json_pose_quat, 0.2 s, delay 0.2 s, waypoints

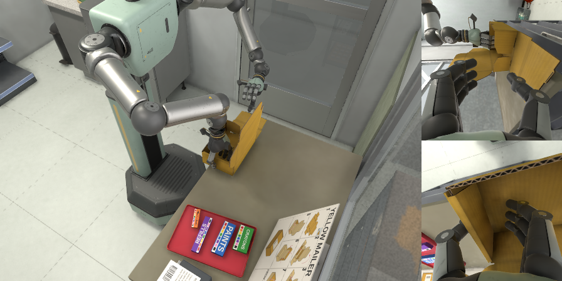R 492 -139 872, 8 -6 -99, 15 99 -5, 50, tips 0 -35 145, 23 34 146, 0 33 146, -23 33 146. L 469 178 928, 20 -98 -9, 7 10 -99, 55, tips 0 38 145, 23 -35 147, 0 -35 147, -23 -35 147. Base. Camera 888 -810 1934, -35 54 -77, 86 52 -3
{"right": {"position": [0.492, -0.139, 0.872], "rotation": [0.042, 0.075, 0.996, -0.027], "gripper": 0.050, "thumb": [0.000, -0.035, 0.145], "index": [0.023, 0.034, 0.146], "middle": [0.000, 0.033, 0.146], "ring": [-0.023, 0.033, 0.146]}, "left": {"position": [0.469, 0.178, 0.928], "rotation": [0.099, -0.042, 0.737, -0.668], "gripper": 0.055, "thumb": [0.000, 0.038, 0.145], "index": [0.023, -0.035, 0.147], "middle": [0.000, -0.035, 0.147], "ring": [-0.023, -0.035, 0.147]}, "base": [0.000, 0.000, 0.000]}

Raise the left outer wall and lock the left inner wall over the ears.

{"right": {"position": [0.494, -0.139, 0.853], "rotation": [0.004, 0.074, 0.997, -0.023], "index": [0.023, 0.033, 0.146]}, "left": {"position": [0.461, 0.237, 0.898], "rotation": [0.092, -0.073, 0.727, -0.677], "gripper": 0.056, "middle": [0.000, -0.036, 0.147]}, "base": [0.000, 0.000, 0.001]}
